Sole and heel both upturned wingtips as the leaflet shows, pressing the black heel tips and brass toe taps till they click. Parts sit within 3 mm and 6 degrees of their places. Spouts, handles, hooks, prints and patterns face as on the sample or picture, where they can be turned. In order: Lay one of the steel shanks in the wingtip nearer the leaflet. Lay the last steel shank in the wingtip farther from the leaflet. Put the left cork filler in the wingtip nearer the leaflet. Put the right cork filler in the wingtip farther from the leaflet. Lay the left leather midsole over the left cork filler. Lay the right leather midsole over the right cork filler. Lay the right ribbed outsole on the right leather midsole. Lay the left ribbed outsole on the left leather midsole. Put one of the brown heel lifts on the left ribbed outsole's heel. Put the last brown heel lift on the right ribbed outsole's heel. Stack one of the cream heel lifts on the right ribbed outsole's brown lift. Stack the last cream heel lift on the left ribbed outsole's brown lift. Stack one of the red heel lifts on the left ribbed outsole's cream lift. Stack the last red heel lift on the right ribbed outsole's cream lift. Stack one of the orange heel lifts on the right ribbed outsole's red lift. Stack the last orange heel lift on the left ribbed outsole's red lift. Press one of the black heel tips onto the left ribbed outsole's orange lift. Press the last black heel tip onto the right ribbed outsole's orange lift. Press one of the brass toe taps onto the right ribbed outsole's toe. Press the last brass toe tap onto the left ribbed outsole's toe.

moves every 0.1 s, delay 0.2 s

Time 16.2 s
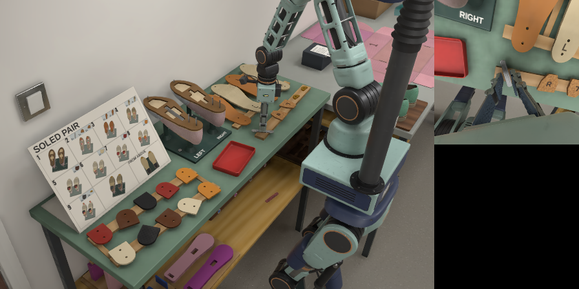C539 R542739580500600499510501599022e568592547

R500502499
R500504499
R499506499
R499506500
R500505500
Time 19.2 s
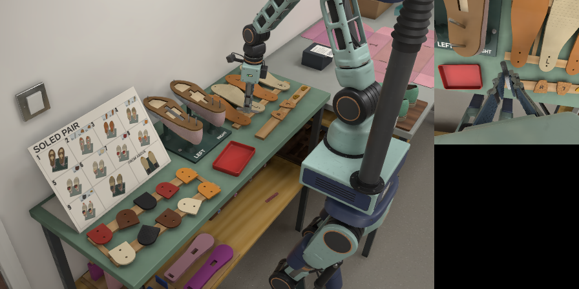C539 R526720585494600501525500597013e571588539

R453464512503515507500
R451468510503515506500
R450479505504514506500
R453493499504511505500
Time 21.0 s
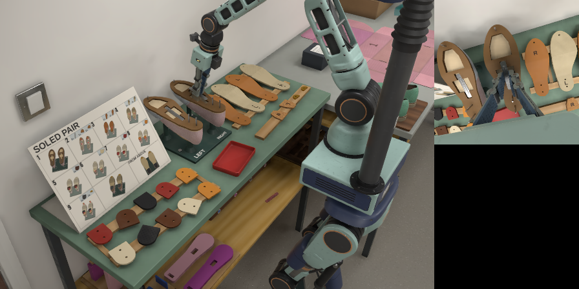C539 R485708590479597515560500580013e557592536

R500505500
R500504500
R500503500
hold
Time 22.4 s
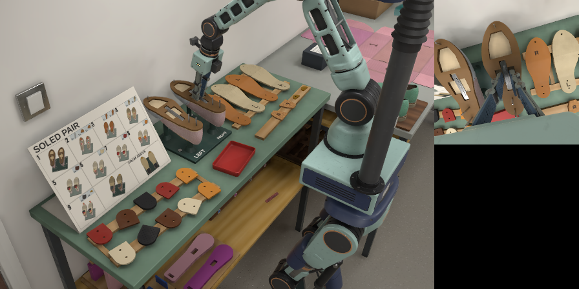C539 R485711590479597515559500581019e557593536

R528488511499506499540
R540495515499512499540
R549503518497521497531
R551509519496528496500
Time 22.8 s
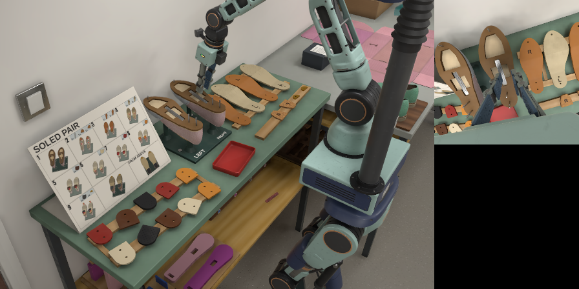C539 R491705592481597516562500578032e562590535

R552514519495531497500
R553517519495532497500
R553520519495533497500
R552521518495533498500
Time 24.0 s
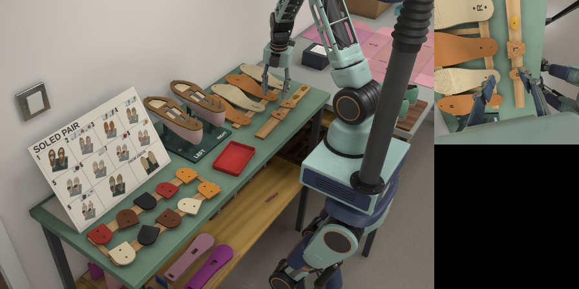C539 R558726616501600501589500455063e565596553

R512519504
R504512501
R501505500
hold
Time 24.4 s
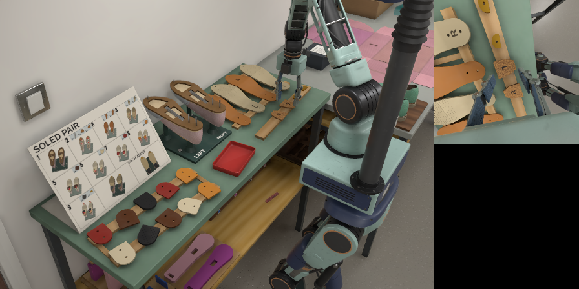C539 R569736620500600499582499443063e567602563

R500500500
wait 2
R500503500
R500506500501500501500
R500507500
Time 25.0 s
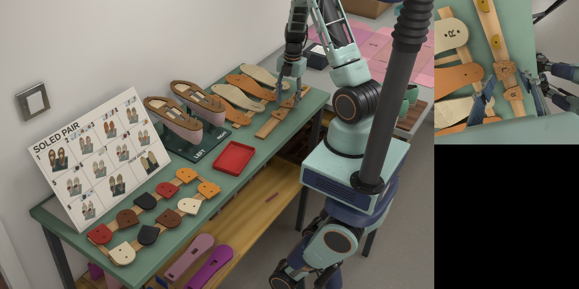C539 R569738621500600499582499443063e567602564

R500506500500500500487
R499504500
hold
hold
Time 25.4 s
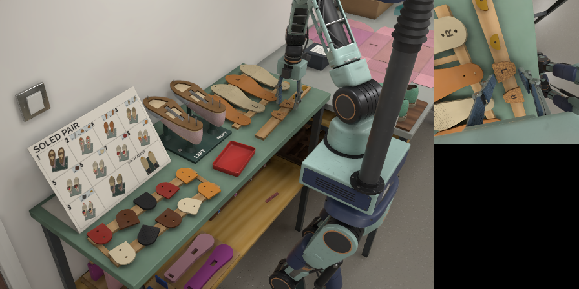C539 R569741621500600500582500443062e567603565

hold
R500496499500500500494
R499490499
R494482498500499500500
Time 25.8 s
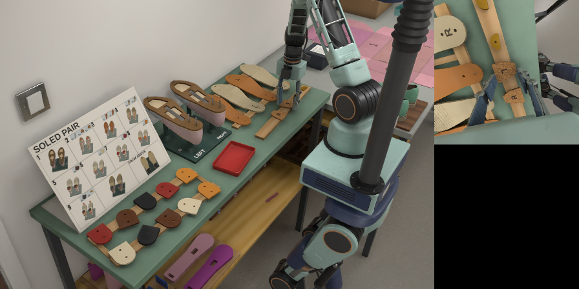C539 R569741621500600500582500443055e567604565

R486475496500497500500
R471472490500490500500
R458473486500482500500
R453475484500473500500
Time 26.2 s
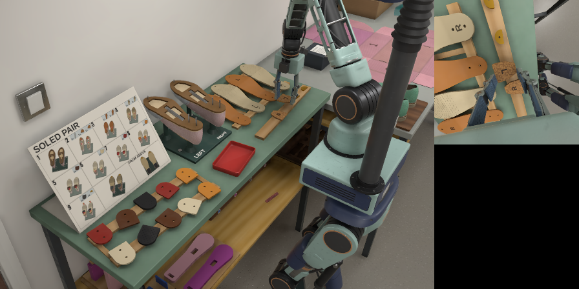C539 R565732619500600500585500447055e567600560

R454477485500466500500
R458479486500462500500
R459480486499461500500
R460481486499462500500
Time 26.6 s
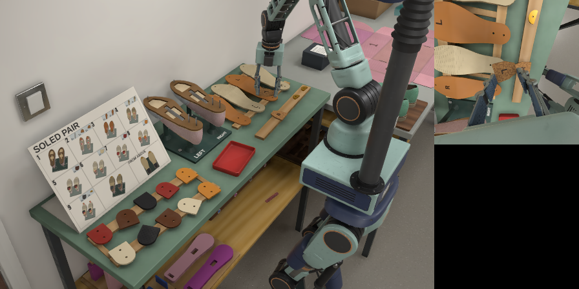C539 R547723613500600500598500481055e565594550

R461481487500463500500
R461480487500462501500
R461481487500462501500
R460482487500462500500
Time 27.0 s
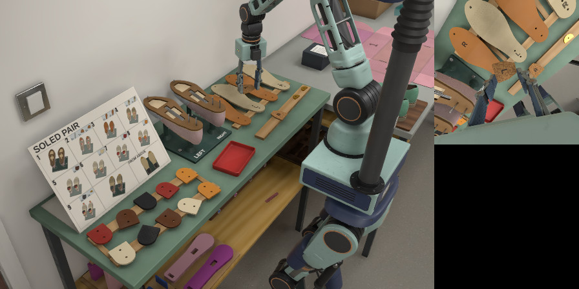C539 R528713606500600500589500545055e565592545

R459483486500462500500
R458485485500462500500
R459489486500463500500
R458492486499463500500
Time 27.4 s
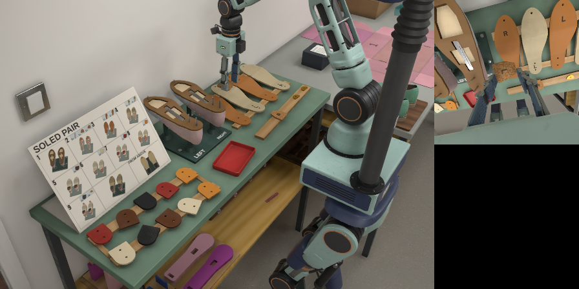C539 R510705600500600500549500587055e563592544

R456494485499461501500
R457497485500462501500
R456498485500462501500
R456500485500462501500
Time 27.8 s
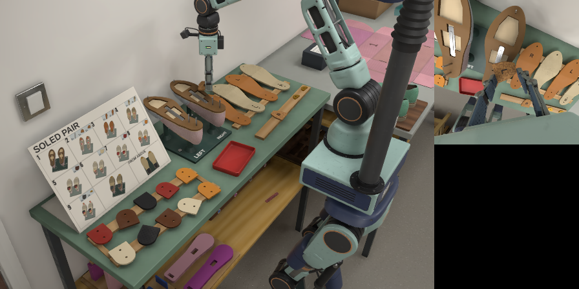C539 R491701593500600499493501600055e557596546

R454501484500462501500
R451501483500465501500
R448501482501469501500
R453504484501479501500
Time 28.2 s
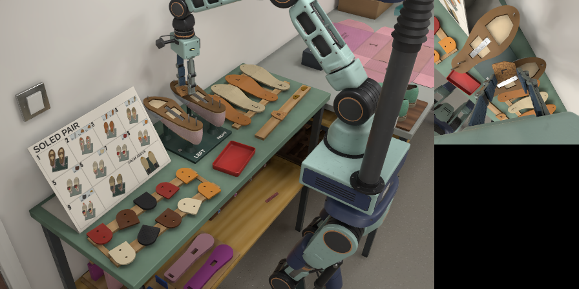C539 R472701586501600499440501580055e548604549

R462505487500489501500
R475506492500495501500
R486507495
R495504498
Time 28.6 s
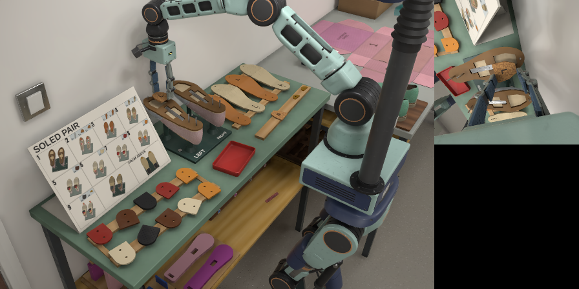C539 R453703579501600499420501560055e535617550

hold
hold
hold
R500501500
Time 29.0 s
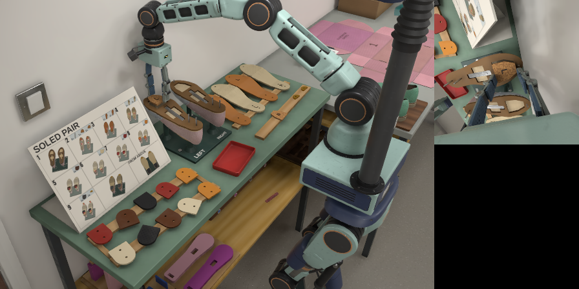C539 R451704579500600500420500559055e532620549

R500502499
R500503499
R500503498
R500504498
R500504499
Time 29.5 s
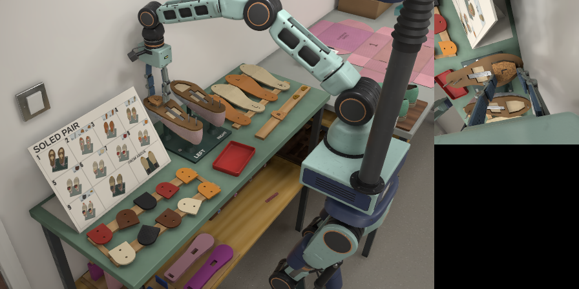C539 R451705578500600500420500560055e532620549

R500504500
hold
hold
hold
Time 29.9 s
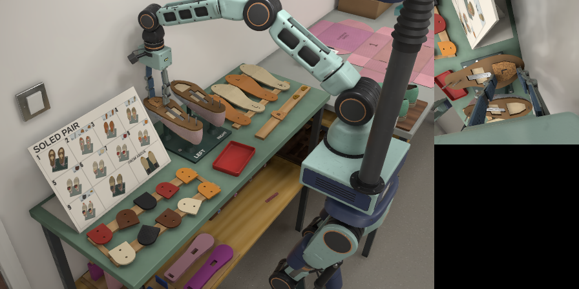C539 R451707578500600500420500560055e532621549

R500500500500500500510
R500500500500500500509
hold
hold
R500497500
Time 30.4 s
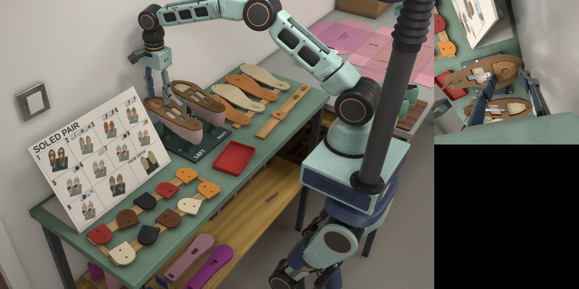C539 R451707578500600500420500560063e532621549

R500492500
R505486501
R513483504
R526485508
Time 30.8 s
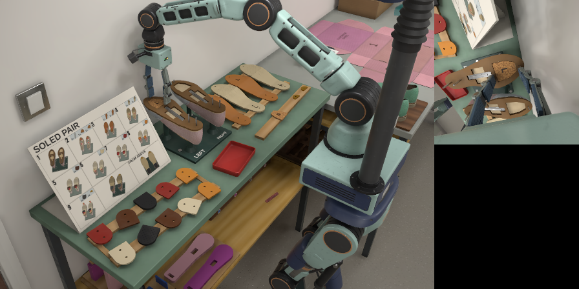C539 R451705578500600500420500560064e532620549

R539491513
R551496516499499499500
R557499518499498499500
R559501518500498500500e537471497
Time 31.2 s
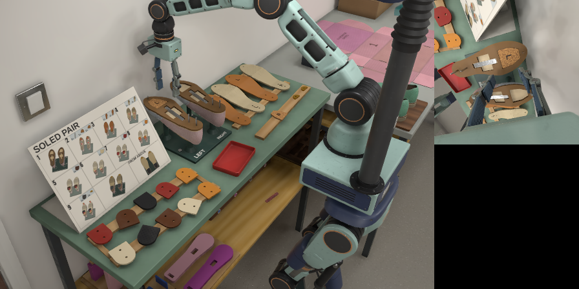C539 R461700581500600500420500560064e541610550

R558503517500498500500
R558508515500498499500
R558513514500498499500
R558519512500498499500
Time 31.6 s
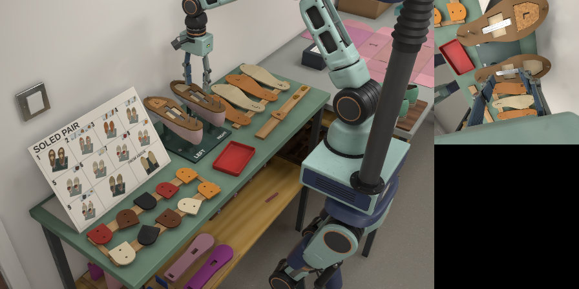C539 R487700589499600499418499557064e558598549

R555522510500498499500
R554525509500498499500
R554526508500498499500
R554527508500498499500
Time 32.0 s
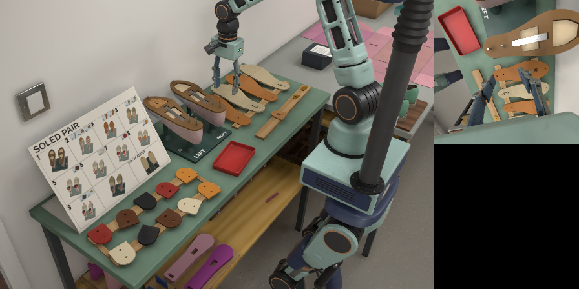C539 R512708595499600500416500555064e570592548

R555527509500498499500
R554528509500498500500
R552529508500498500500
R544529506
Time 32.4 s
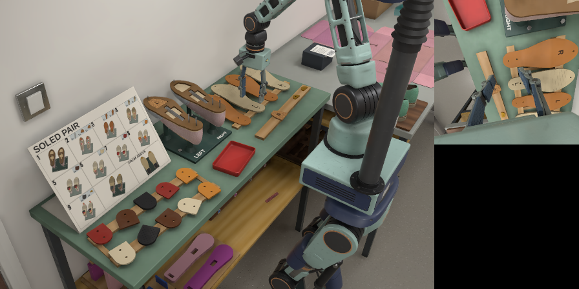C539 R536720599500600499415500552064e578590551

R534530505
R520525503
R509518501
R503511500
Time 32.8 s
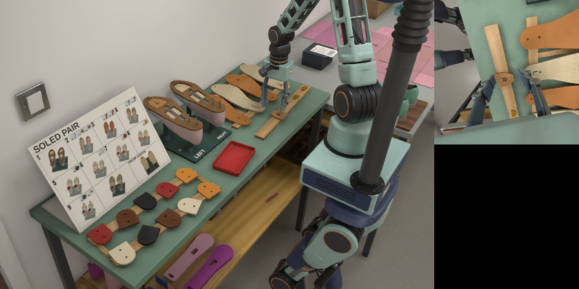C539 R555733602499600499414500550064e584593558

hold
hold
hold
R500500500
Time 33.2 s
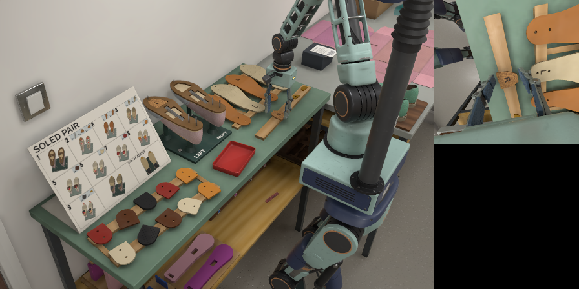C539 R558738602500600499414500550064e583595561

R500502500
R500505500
R500507500500500499500
R500507500
R500506500500500500486
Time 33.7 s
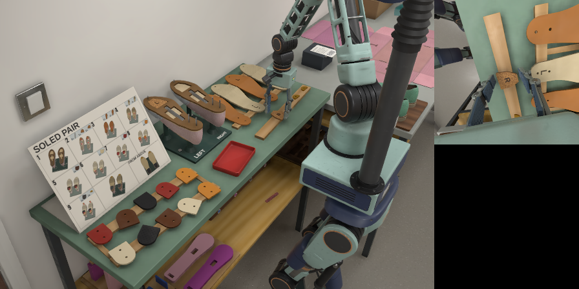C539 R558739602500600499414500550064e583596562

hold
hold
hold
hold
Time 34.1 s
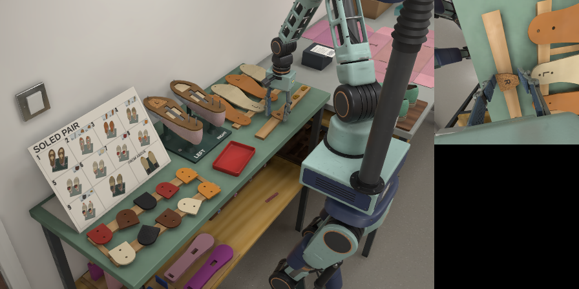C539 R558742602500600499414501550055e582597563

R501500500500500500495
R500498500
R500494500
R497487500
R493480499
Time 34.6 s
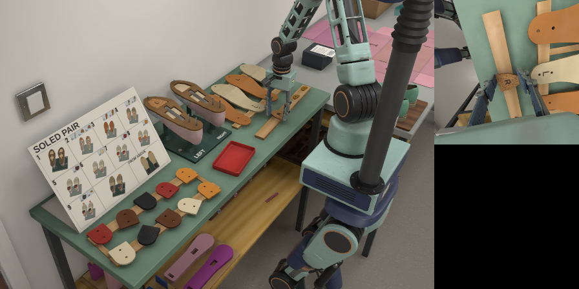C539 R558741602500600499414501550055e582597563

R481475500
R467474499
R456475499499501500500
R450475499500502500500
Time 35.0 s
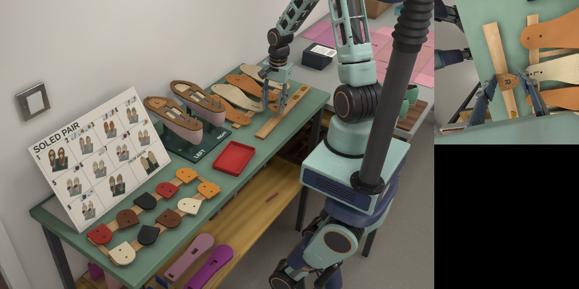C539 R552732602500600499414500550055e582593558

R447475499500502500500
R447475498500502500500
R447475498500503500500
R447476499500503501500
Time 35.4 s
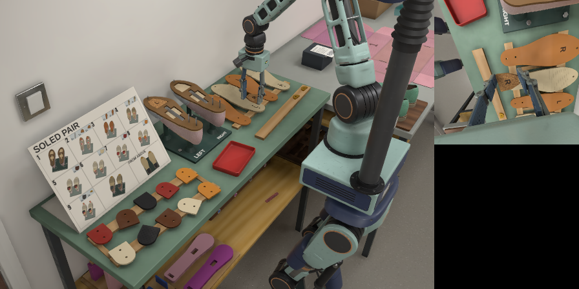C539 R533722601501600499415501552055e576593554

R447476499500502501500
R448476499500502501500
R446477498500502501500
R445480498500502500500
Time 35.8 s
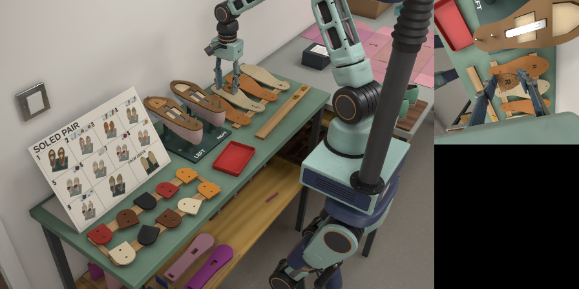C539 R510711600501600499417501556055e567595553

R445486498500502500500
R446492499500502501500
R450497499500502501500
R459502499
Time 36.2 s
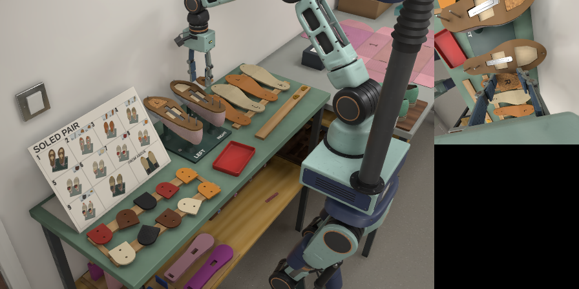C539 R483702599501600499419502558055e554603555

R471506499
R484507500
R493506500501500501500
hold
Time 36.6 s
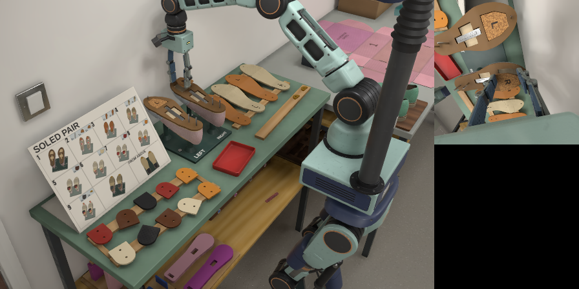C539 R467703598501600499420502560055e542615557

hold
hold
hold
hold
R500502500
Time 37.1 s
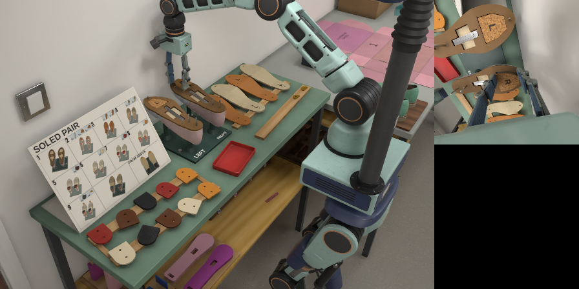C539 R466704598501600499420501560055e541616557

R500503500
R500505500500499500500
R500505500
R500505500
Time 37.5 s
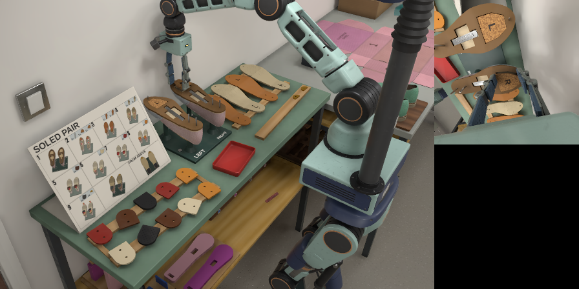C539 R466705598501600499420501559055e541617557

R500504500
R500503500
hold
hold
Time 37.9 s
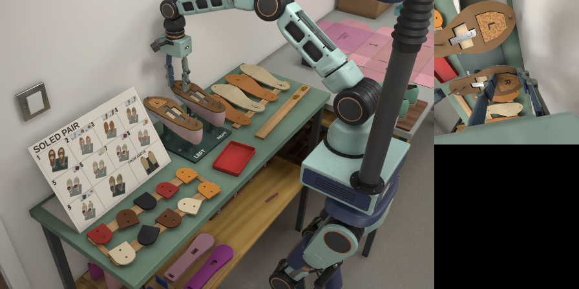C539 R466707598501600499419501559055e540617557

R500500500500500500510
R500500500500500500509
hold
hold
R500498500
